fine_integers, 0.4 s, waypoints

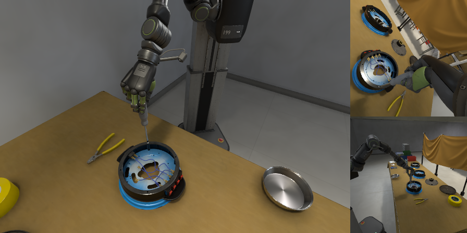R 487 -448 259, -3 -14 -99, 87 -49 5, 18, tips 19 32 113, 25 65 113, 9 66 114, -12 41 61, -26 46 51. Camera 909 -435 579, -73 16 -66, 20 98 2
48718,-44802,25858,26192,15240,-1449,1770,1851,3162,11284,2483,6519,11315,887,6586,11424,-1198,4079,6104,-2599,4594,5055

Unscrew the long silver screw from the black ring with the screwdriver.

48672,-45002,26305,26224,15228,-1419,268,2291,7005,9203,2266,4598,10730,559,4650,10644,-1206,4125,6080,-2588,4598,5047
